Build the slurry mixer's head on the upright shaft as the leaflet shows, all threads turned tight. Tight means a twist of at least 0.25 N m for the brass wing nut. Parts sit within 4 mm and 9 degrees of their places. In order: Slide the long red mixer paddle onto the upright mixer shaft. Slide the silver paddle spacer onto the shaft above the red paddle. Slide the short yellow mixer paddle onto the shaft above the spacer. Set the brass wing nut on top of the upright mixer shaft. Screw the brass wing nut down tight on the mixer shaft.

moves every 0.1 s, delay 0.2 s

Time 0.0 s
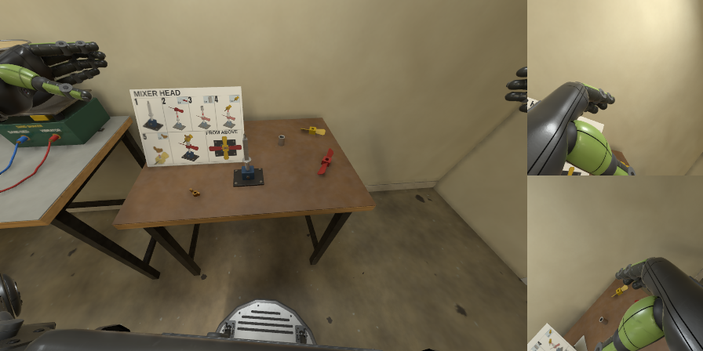C547 R584520310427525563567508574096t515488623i521606624m504606625r487607622l472604602e630572231 L420525335595513529523534409096t515512623i521394624m504394625r487393622l472396602e377591257

hold
L500499500 B502496500
B507487501
B513476502
B520465502
R507502504 B525455502
B528449503
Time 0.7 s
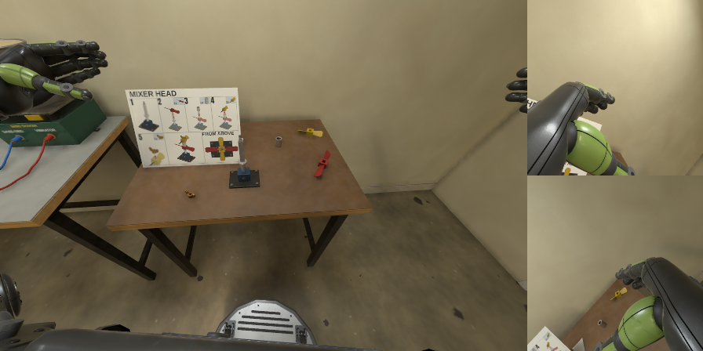C547 R585520310427525564567507574096t515488623i521606624m504606625r487607622l472604602e632573232 L421525336595512529523534409096t515512623i521394624m504394625r487393622l472396602e379591258

B528448504
B528449504
B526453503
B522461502
B516470502
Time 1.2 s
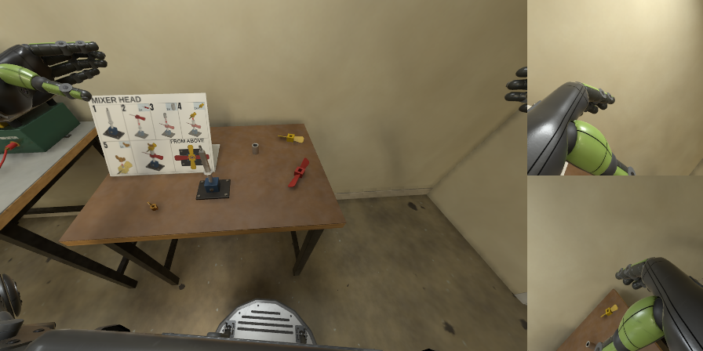C547 R584521310427525563567508574096t515488623i521606624m504606625r487607622l472604602e629572231 L420525335595513529523534409096t515512623i521394624m504394625r487393622l472396602e376591257

B510482501
B504493500
hold
hold
hold
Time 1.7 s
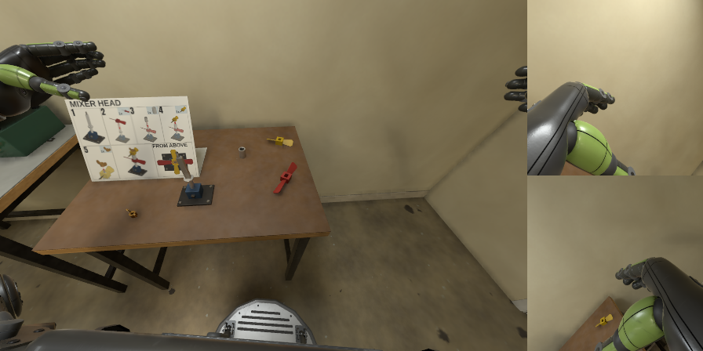C547 R583520310427525563567507574096t515488623i521606624m504606625r487607622l472604602e630571231 L419525335595512529523534409096t515512623i521394624m504394625r487393622l472396602e377592257

hold
hold
hold
hold
hold
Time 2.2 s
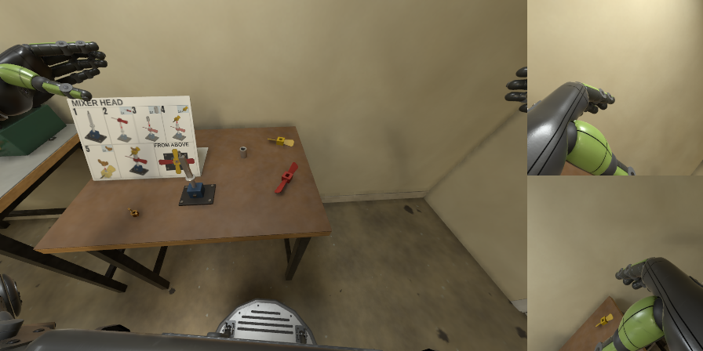C547 R584520310427525563567508574096t515488623i521606624m504606625r487607622l472604602e630572231 L420525335595513529523534409096t515512623i521394624m504394625r487393622l472396602e377591257

Lm500502500
Li498500500m500519499r500511501l500502501
Li496500500m500544485r500542494l502524507
Li495500500m502554462r502563467l506554496
Lm502539457r503549448l507560468
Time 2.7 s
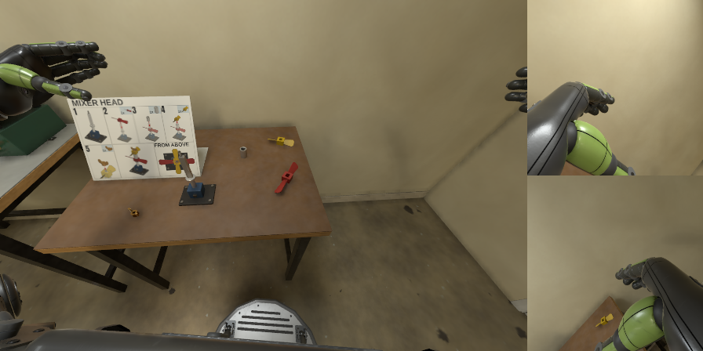C547 R584520310427525563567508574096t515488623i521606624m504606625r487607622l472604602e630572231 L420525335595513529523534409085t515512623i518395624m504430616r487425619l473413608e377591257

Li498500500m502516471l505536455
Ll501509466
Lm500501494r500500496l500499485
Lt500499500i500501500m500500495r500499495
L505503502499499501500t500488501i500511501l500499497
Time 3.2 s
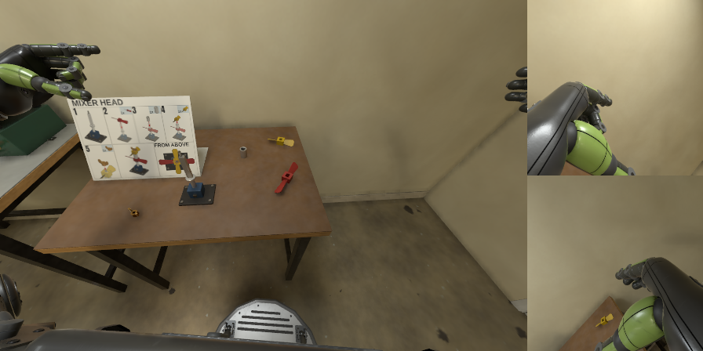C547 R584520310427525563567508574096t515488623i521606624m504606625r487607622l472604602e630572231 L420525335595513529523534409072t515512623i515395624m506457578r490461570l479461562e377591257

L512510504498497502500t500485501i500513501
L522518507497495504500t500486501i500515501
L531525511495494506500t500487500i500514500
L536529513494492506500t500494500i500506500
L538531513494491507500t501481499i501517499m500500498r500500498l501500499
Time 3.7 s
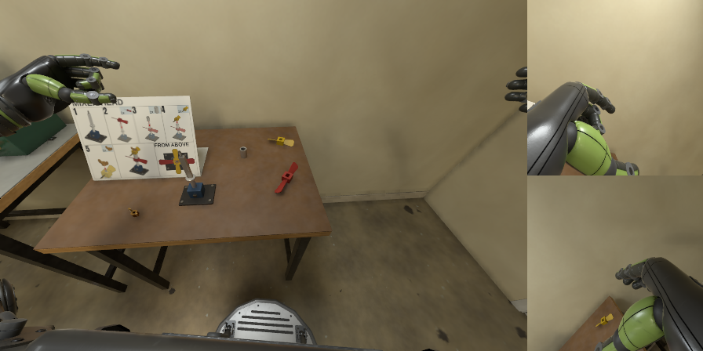C547 R584520310427525564567508574096t515488623i521606624m504606625r487607622l472604602e630572231 L431535340591521535528530409040t515492624i515416625m506457574r490460566l478461559e376591255

L540531512494491507500t500496500i500505500m500499500r499500500l501500500e500494510
L540531512493490506500t501483498i501518498m500500498r500500498l500500499e508501523
L539530512493490506500t499504500i499494500m500500501r500500501l500500501e516509532
L539529512493490506500
L540530511493489506500
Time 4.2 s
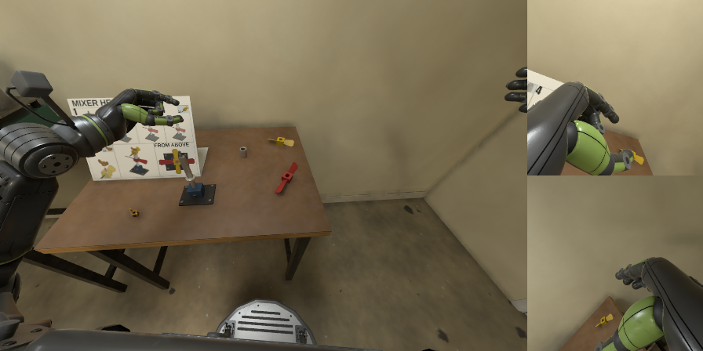C547 R584520310427525564567508574096t515488623i521606624m504606625r487607622l472604602e630572231 L450551347581536546540523411020t516478624i516430625m506456573r490460565l479461559e379591263

L541530511493489506500t500504500
L541530510493490506500
L540530509492490506500
L539531509492489505500
L540531509492489505500e551510526
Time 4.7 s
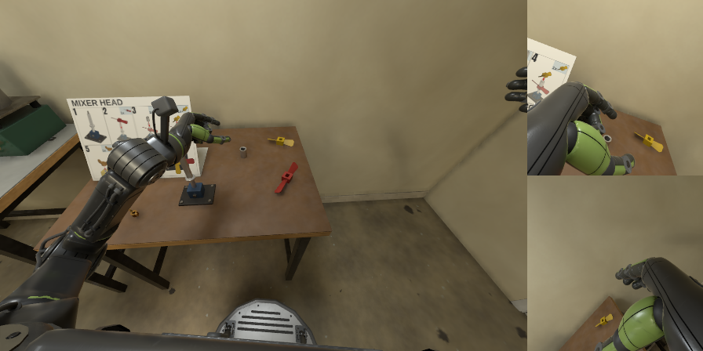C547 R584520310427525564567508574096t515488623i521606624m504606625r487607622l472604602e630572231 L472569353567551554554516418034t515487624i515419625m506456574r490460566l479461560e401600284

L540532508491489505500e550507522
L539532508491489504500e549506516
L538534507492489504500e549505511
L537534507492489504500e548504508
L536535508491489503500e548503504
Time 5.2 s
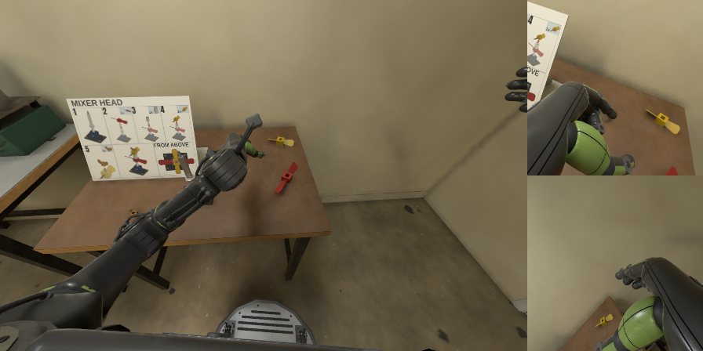C547 R584520310427525564567508574096t515488623i521606624m504606625r487607622l472604602e630572231 L494588358550565557570509429034t515487624i515419625m506456574r490460566l479461560e428605295

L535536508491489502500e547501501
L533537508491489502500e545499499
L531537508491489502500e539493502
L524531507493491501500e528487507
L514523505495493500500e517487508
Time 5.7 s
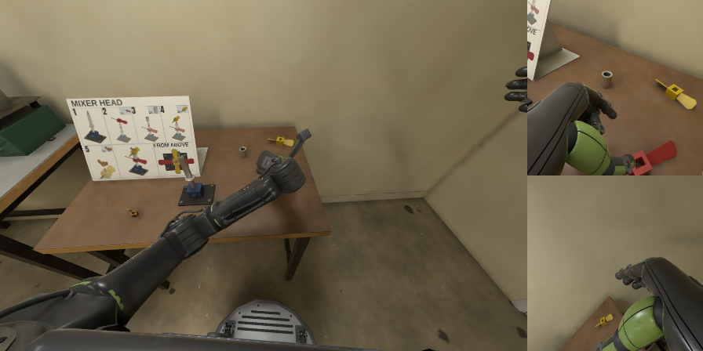C547 R583520310427525564567508574096t515488623i521606624m504606625r487607622l472604602e629572231 L513609362534577554583502444034t515487624i515419625m506456574r490460566l479461560e452604297

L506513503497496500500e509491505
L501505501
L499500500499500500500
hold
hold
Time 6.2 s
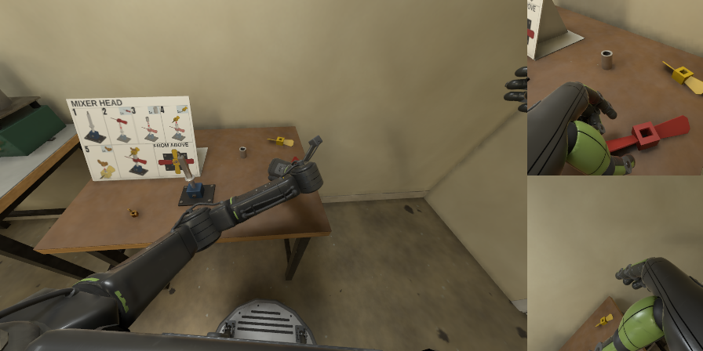C547 R583520310427525563567508574096t515488623i521606624m504606625r487607622l472604602e629572231 L517616364530580552587500450034t515487624i515419625m506456574r490460566l479461560e457601299

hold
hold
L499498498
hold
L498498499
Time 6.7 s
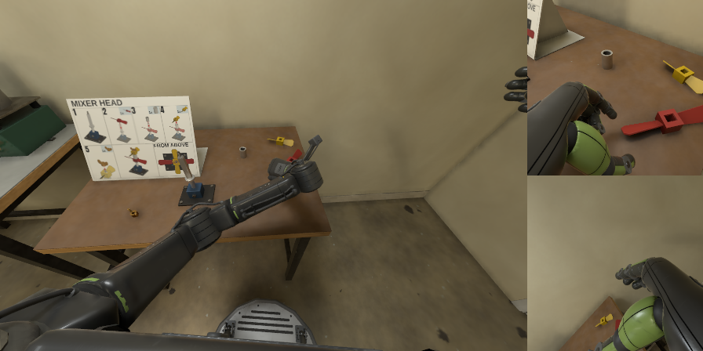C547 R583520310427525563567508574096t515488623i521606624m504606625r487607622l472604602e629572231 L517616364530580552587500450034t515487624i515419625m506456574r490460566l479461560e457601299

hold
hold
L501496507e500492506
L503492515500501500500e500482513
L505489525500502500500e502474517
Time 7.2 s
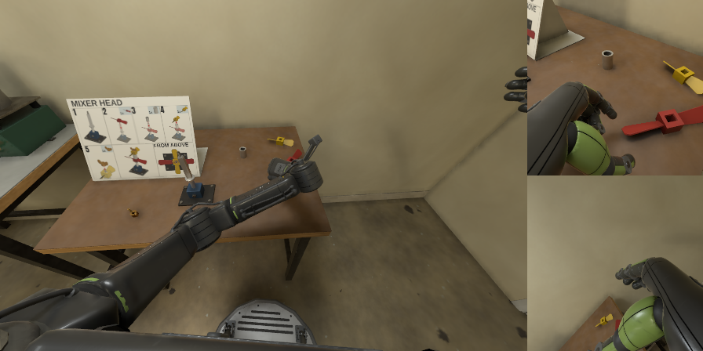C547 R583520310427525563567508574096t515488623i521606624m504606625r487607622l472604602e629572231 L517615365530580552587500450034t515487624i515419625m506456574r490460566l479461560e457599300

L507488533500503500500e505468518
L509495535500503499500e508468515
L509503533500503499500e511472510
L507509523e510480505
L504510512501502500500e507489503
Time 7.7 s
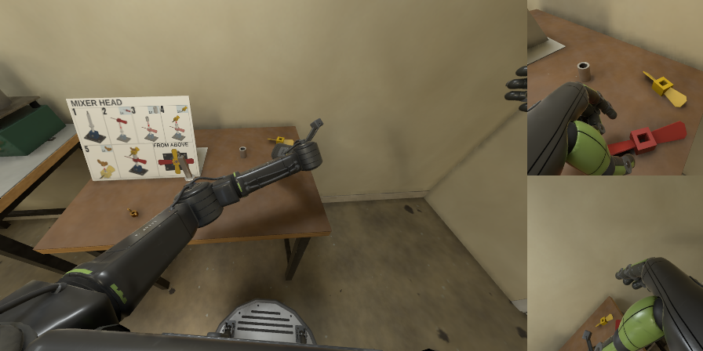C547 R583520310427525564567508574096t515488623i521606624m504606625r487607622l472604602e629572231 L521613382532580550584500446034t515487624i515419625m506456574r490460566l479461560e460584308

L502506504e503496501
hold
L499499499
hold
L499500500
L500505501e504497500
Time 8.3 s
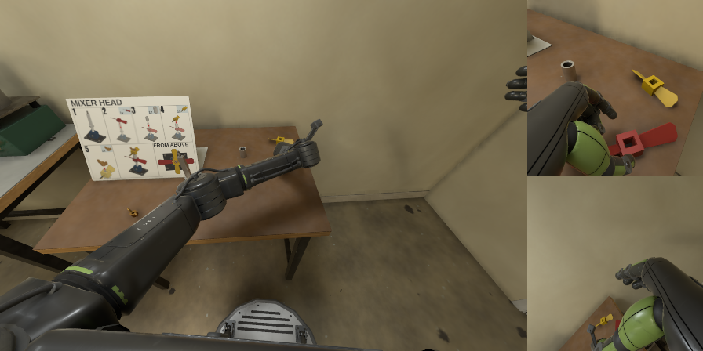C547 R583520310427525563567508574096t515488623i521606624m504606625r487607622l472604602e629571231 L523616386533580551584500445034t515487624i515419625m506456574r490460566l479461560e462581309

L502511503e507494500
L503516505500499499500e512494499
L504519505t500494500i500505500e515496497
L504517505
L502511504t500495500i500505500
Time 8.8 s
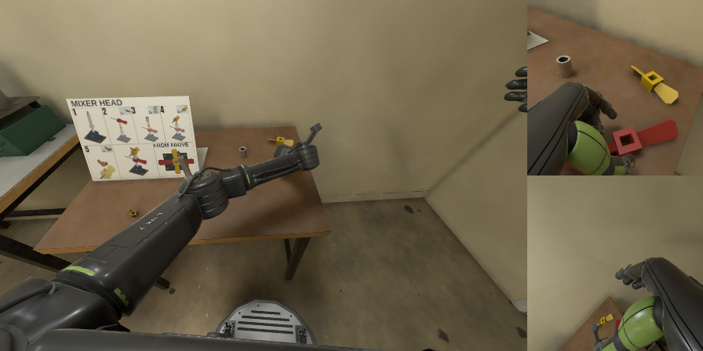C547 R583521310427525563567508574096t515488623i521606624m504606625r487607622l472604602e629572231 L524623388533580551584500446034t515487624i515420625m506456574r490460566l479461560e466579308

L500505501t500496500i500504500
Lt500497500i500504500
L499499499t500497500i500504500
Lt500496500i500504500
Li500504500
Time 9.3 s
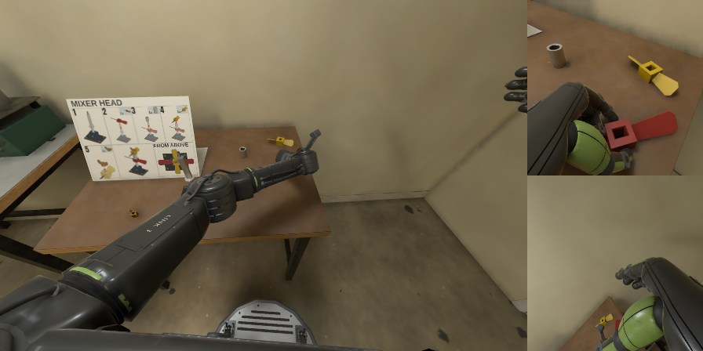C547 R583521310427525563567508574096t515488623i521606624m504606625r487607622l472604602e629572231 L525627390533580551584500446022t515479624i515427625m506456574r490460566l479461560e469579307

Lt500496500i500504500
Lt500501500i500501500
Lt500496499i500503499
Lt501492498i501508498m500500498r500500497l500500498
Lt501488498i501511498m500500497
L499497499m500500497r500500497l501500497
L498489498500502500500m500500497r500500497
L498480496500505500500m500500497r500500497l501499498
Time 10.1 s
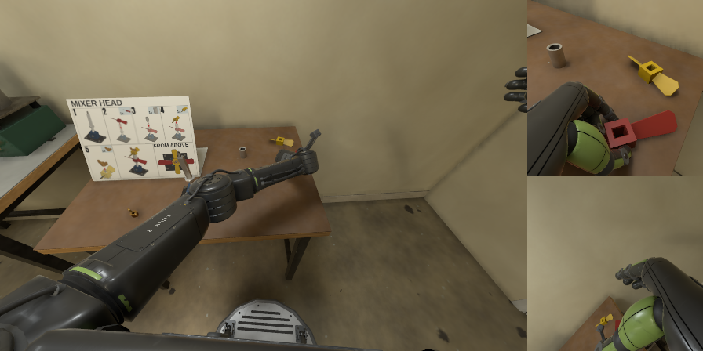C547 R583521310427525563567508574096t515488623i521606624m504606625r487607622l472604602e629572231 L525627390533580551584500446017t515475624i515431625m506456571r490460564l478460558e469579307

L497471492500510500500i501511497m500500497r500500497l500500498e472488513
L496465488500515500500m500500497r500500497l500500498e463485515
L495464483500518500500e460487512
L495464479500519500500m500500497r500499497l500499498e461489508
L494466476500519500500e463487506
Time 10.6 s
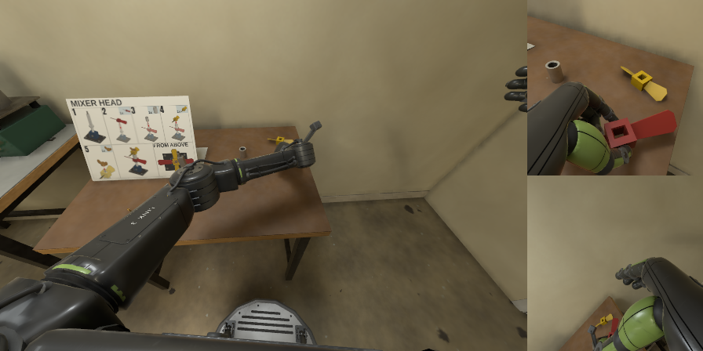C547 R583520310427525563567508574096t515488623i521606624m504606625r487607622l472604602e629571231 L525614385541580544573500432017t515476624i515431625m506456567r490460559l479460554e452574313

L494467474500519500500
L494468473500519500500t500489497i502510498m500499498r500499499l500499498
L493469471500519500500
L493471470499519500500
L493472469499519500500r499498499
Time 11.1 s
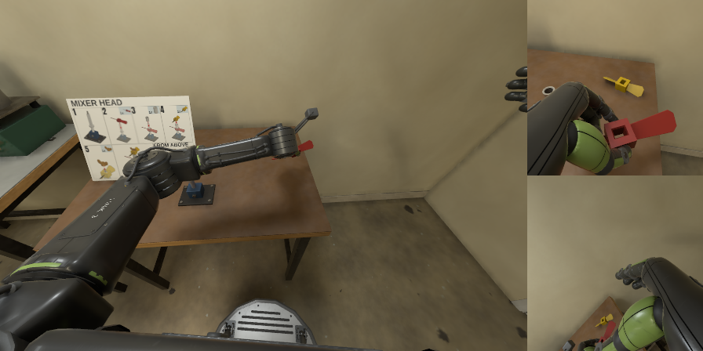C547 R583520310427525563567508574096t515488623i521606624m504606625r487607622l472604602e629572231 L522596371554580527545500410017t515475624i515431625m506456563r490459557l478459551e432567314

L493472468500519500500e472487496
L492473466500519500500e472486495
L492473466500519500500e477485495
L493474466500519500500
L492474465500519499500
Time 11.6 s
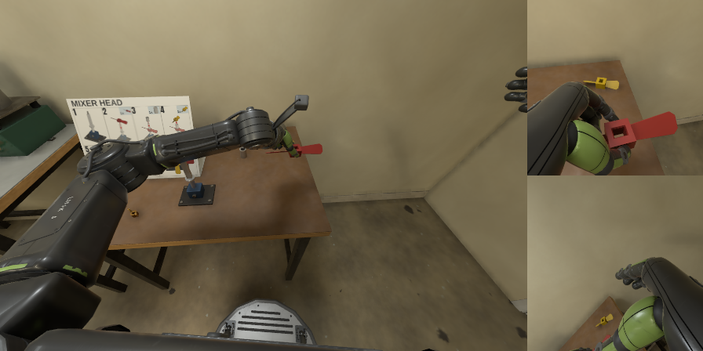C547 R583520310427525563567508574096t515488623i521606624m504606625r487607622l472604602e630572231 L519582353559580506511500401017t514475624i515431625m506455563r490457556l478458551e418561312

L492475464499519500500
L492474464500519500500
L492474464500519500500
L492475465499518500500t502490498
L493475467499517500500
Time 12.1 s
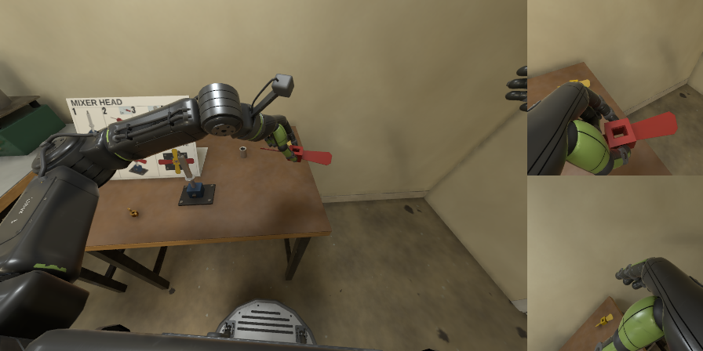C547 R584520310427525563567508574096t515488623i521606624m504606625r487607622l472604602e630572231 L516568333558580485475500403017t514475624i515431625m506455563r490457556l478458551e408555308

L494480474500514500500e493492498
L496486482500510499500e496494499
L498492491e499497499
Le501500500
L499499499500501500500
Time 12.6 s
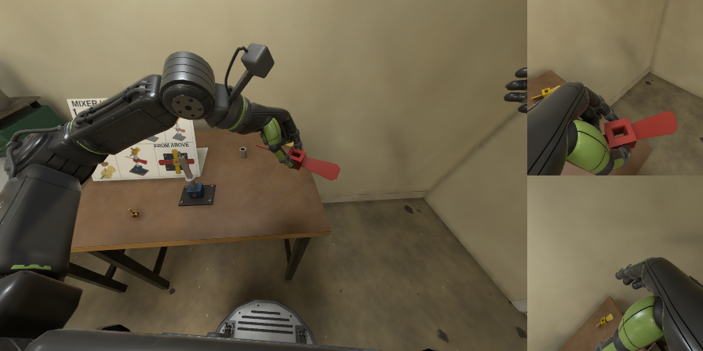C547 R584521310427525564567508574096t515488623i521606624m504606625r487607622l472604602e629573231 L513559319553580471452500412017t515475624i515431625m506455563r490457556l478458551e405552307

hold
L499498500500500500500
B500500501
B504501507
B510504519
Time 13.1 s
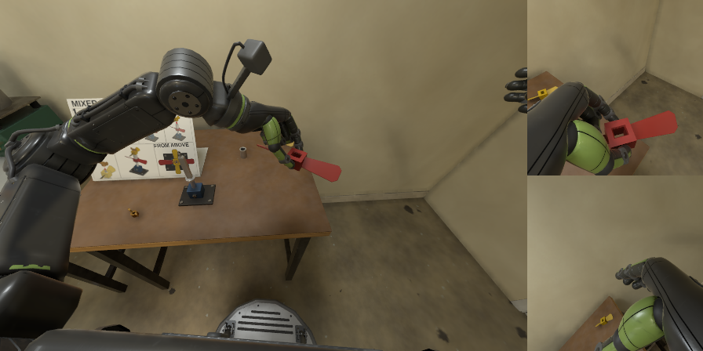C547 R584521310427525563567508574096t515488623i521606624m504606625r487607622l472604602e630572231 L513559319552580470451500413017t515475624i515431625m506455563r490457556l478458551e405552307

B516507533
B522509545
L497501503 B528511555
B532513563
B534515569
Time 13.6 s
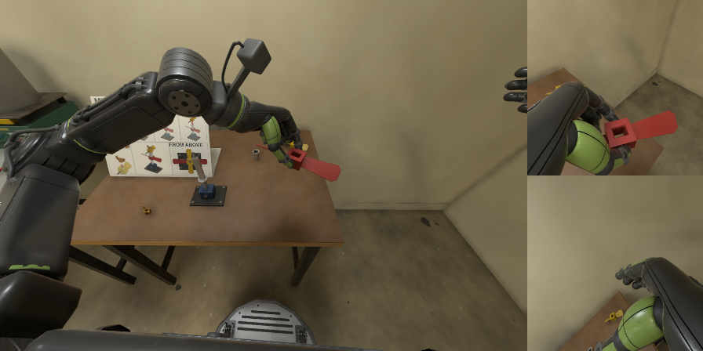C547 R583520310427525564567508574096t515488623i521606624m504606625r487607622l472604602e629572237 L513559319552580471451500413017t515475624i515431625m506455563r490457556l478458551e402552307

B535516573
B535516572
L498498498 B534515571
B531514564
B528512557
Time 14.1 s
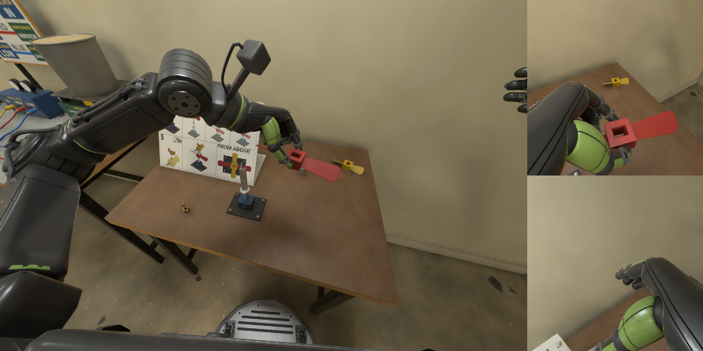C547 R583521310427525563567508574096t515488623i521606624m504606625r487607622l472604602e629572236 L513559318552580470451500413017t515475624i515431625m506455563r490457556l478458551e402552306

B523509546
B517507535
B511504522
B505502509
hold
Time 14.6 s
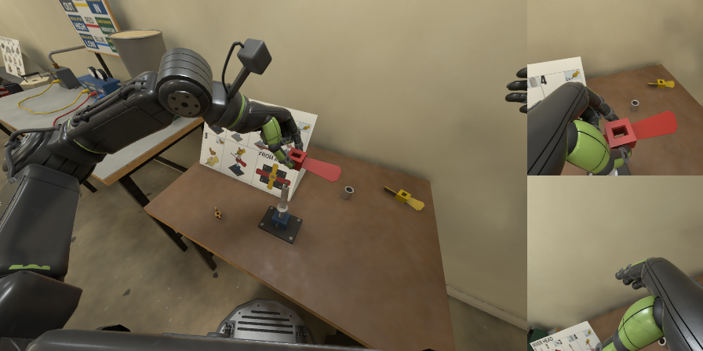C547 R584521309427525563567508574096t515488623i521606624m504606625r487607622l472604602e630572230 L513559318552580470451500413017t515475624i515431625m506455563r490457556l478458551e405552306

hold
hold
hold
hold
hold
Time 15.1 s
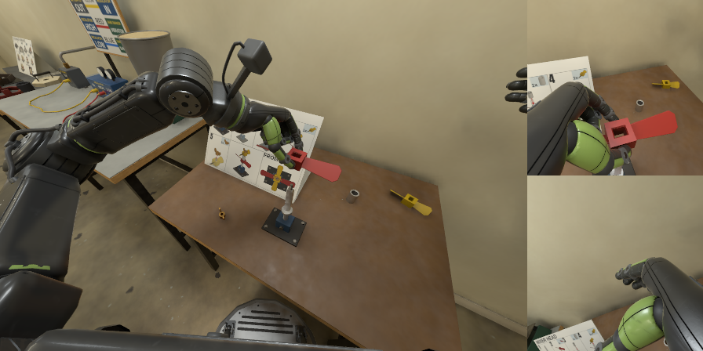C547 R584521310427525563567508574096t515488623i521606624m504606625r487607622l472604602e629572231 L513559319552580471451500413017t515475624i515431625m506455563r490457556l478458551e405552307

hold
hold
L499505498
L499512498
L498518498
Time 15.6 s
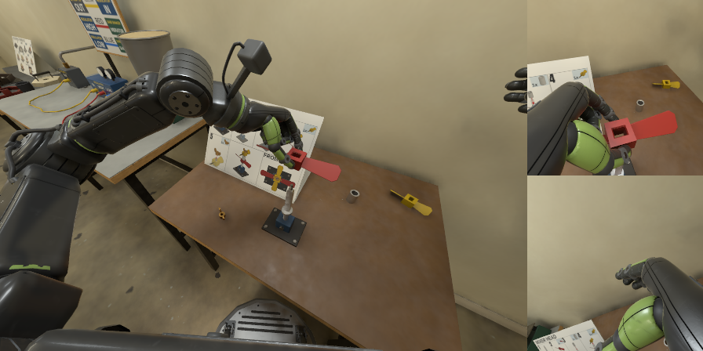C547 R584521310427525563567508574096t515488623i521606624m504606625r487607622l472604602e630572231 L513560318552580470451500413017t515475624i515431625m506455563r490457556l478458551e405553307

L498521497
L499519497499500499500
L499513498
L499506498
L499501499
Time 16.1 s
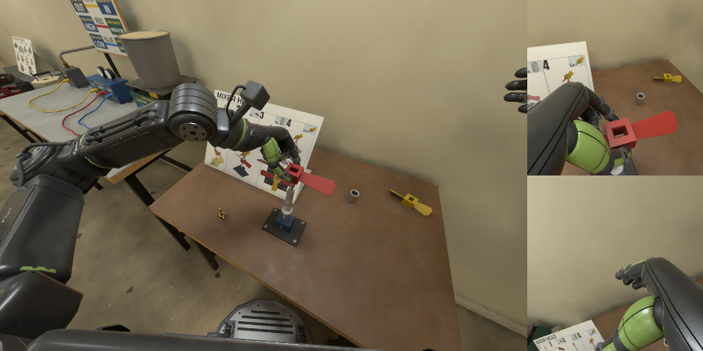C547 R584521310427525563567508574096t515488623i521606624m504606625r487607622l472604602e630572231 L513570317553579470451499413017t515475624i515431625m506455563r490457556l478458551e403559305

hold
hold
L499506499500499500500
L499514499500498499500
L498518499
L498518499
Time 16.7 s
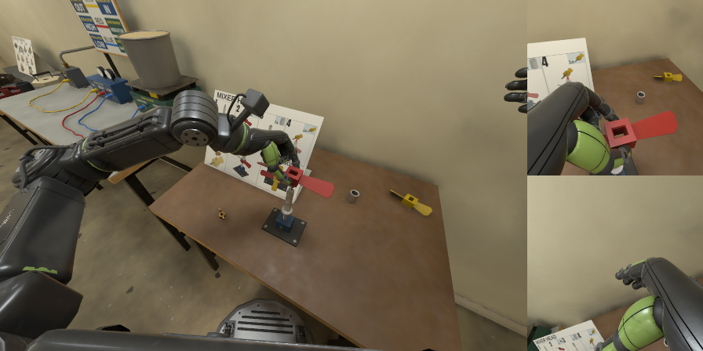C547 R584521310427525563567508574096t515488623i521606624m504606625r487607622l472604602e630572231 L513573317553579470452499412017t515475624i515431625m506455563r490457556l478458551e402562305

L499515499
L499512499
L499510499
L499510499
L499516499
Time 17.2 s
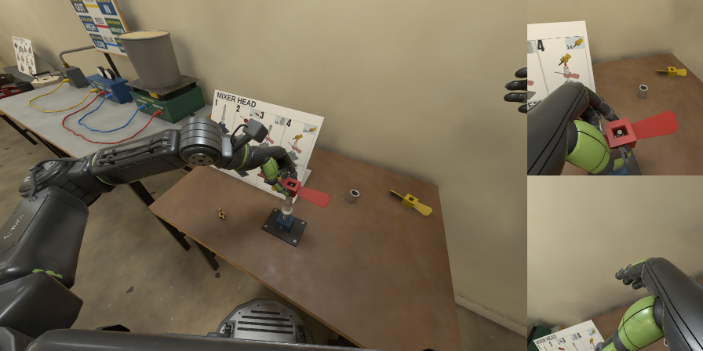C547 R584521310427525563567508574096t515488623i521606624m504606625r487607622l472604602e630572231 L513582317554579471453500412017t515475624i515431625m506455563r490457556l478458551e401567303

L499521499
L499524499e497511495
L499524500
L498524500
L498523499
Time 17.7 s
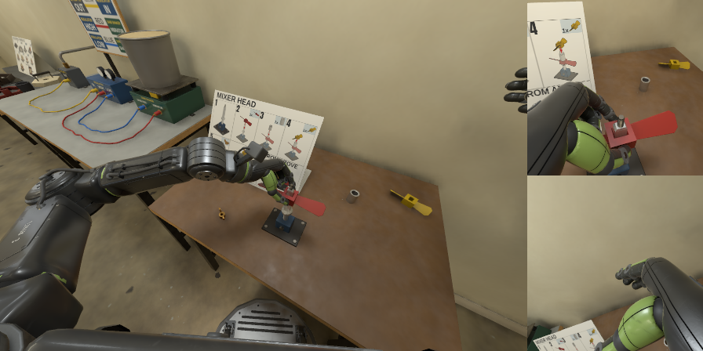C547 R584521310427525563567508574096t515488623i521606624m504606625r487607622l472604602e630572231 L513593317554579471453500412017t515475624i515431625m506455563r490457556l478458551e400573301

L499516499
L499509500
L499504500
L499501499t502492499i501508498
Lt500497500i500503500
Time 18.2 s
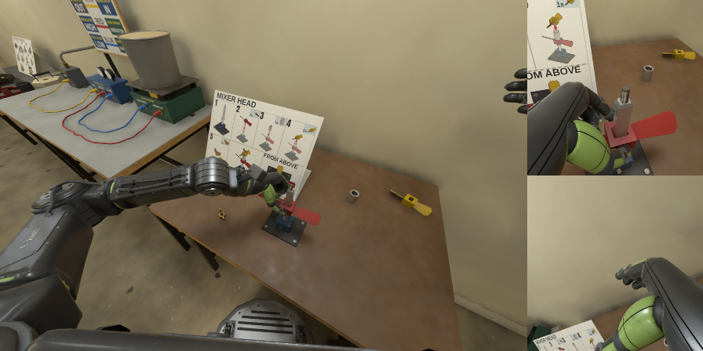C547 R584521310427525563567508574096t515488623i521606624m504606625r487607622l472604602e630572231 L513602317554579471453499412017t515475624i515431625m506455563r490457556l478458551e400578298

Lt500501500i500499500
L499498500t500503500i500497500
Lt500505500i500495500
Lt500510500i500490500m500501505r500502504l500502504
Li500492500m500502507r500501504l500501503
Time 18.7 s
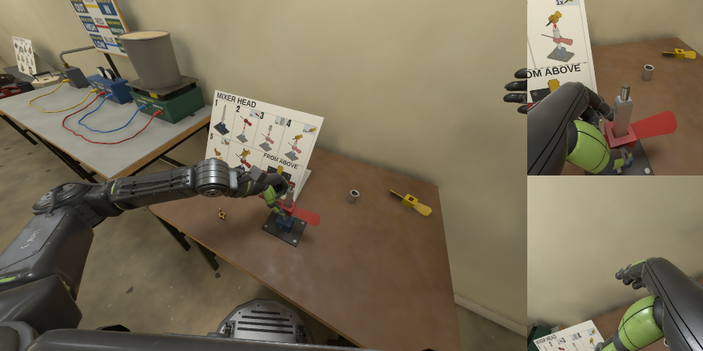C547 R584521310427525563567508574096t515488623i521606624m504606625r487607622l472604602e630572231 L513602317554579471453500412021t515478624i515428625m506455563r490457556l478458551e400578299

Lt500505500m500501507r500502507l501502506
Li500499500m500500506r500500504l501500503
Lm500499504r500500503l500500503
Ri499500500m500493500r500499500 Lr500500502l500500502
Ri497500500m500467494r500480501l501492504 Lm500500501r500500502
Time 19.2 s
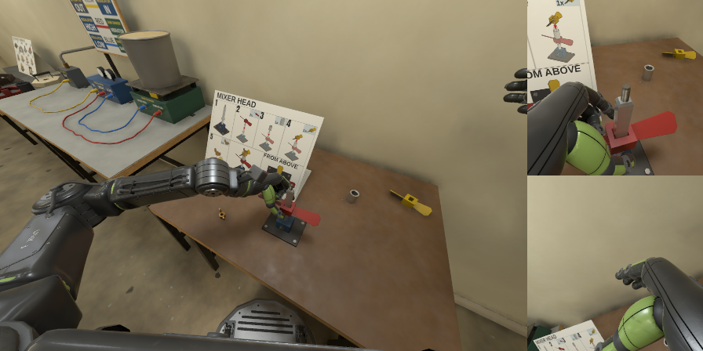C547 R584521310427525563567508574096t515488623i521606624m504606625r487607622l472604602e630572231 L513602317554579471453500412033t515487624i515420626m506457573r490459563l478460557e400578299

Ri495500500m501445473r501448487l503463506 Lm500500501l501500501
Rm502451457r502439457l507440486 Lr500501501l501500501
Ri497500500m502475462r502461448l506449460 Lr500501501
Rm501493480r502488463l506477456
Rm500498493r501499489l501497473
